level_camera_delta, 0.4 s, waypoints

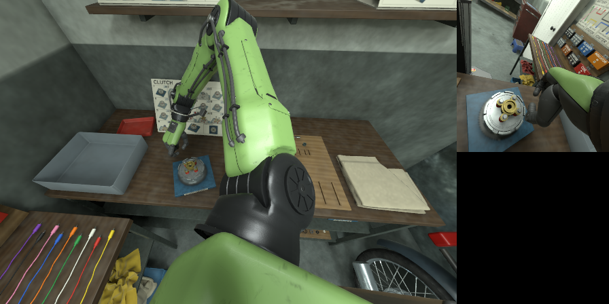R -200 506 394, 0 100 -4, -51 -4 -86, 9, tips 18 30 106, 18 64 108, 6 44 74, -10 40 66. Base. Head -66 52. Camera 678, 0 79 61, 100 0 0

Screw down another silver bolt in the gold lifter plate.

R498563500499500500501t500500501i501500500m500500500r500500500 B500500500
